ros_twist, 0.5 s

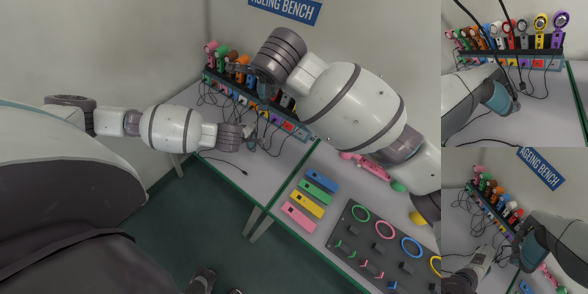R 579 171 311, 2 -5 -100, 98 20 1, 0, tips 24 45 133, 28 61 134, 9 56 79. L 567 173 85, 17 -32 -93, -91 -42 -2, 0, tips 22 -43 153, 25 -71 155, 9 -55 93. Base. Camera 107 39 743, 48 31 -82, 54 -84 0

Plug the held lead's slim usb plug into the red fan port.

right_twist: {linear: {x: 0.000, y: 0.000, z: 0.000}, angular: {x: 0.00, y: 0.00, z: 0.00}}
right_gripper: {position: 0.000}
right_thumb: {thumb_x: 0.000, thumb_y: 0.000, thumb_z: 0.000}
right_index: {index_x: 0.000, index_y: 0.000, index_z: 0.000}
right_middle: {middle_x: 0.000, middle_y: 0.000, middle_z: 0.000}
left_twist: {linear: {x: 0.002, y: 0.003, z: 0.001}, angular: {x: 0.00, y: 0.01, z: 0.00}}
left_gripper: {position: 0.000}
left_thumb: {thumb_x: 0.003, thumb_y: -0.025, thumb_z: -0.008}
left_index: {index_x: 0.004, index_y: 0.026, index_z: -0.009}
left_middle: {middle_x: 0.000, middle_y: 0.001, middle_z: -0.007}
cmd_vel: {linear: {x: 0.000, y: 0.000}, angular: {z: 0.000}}
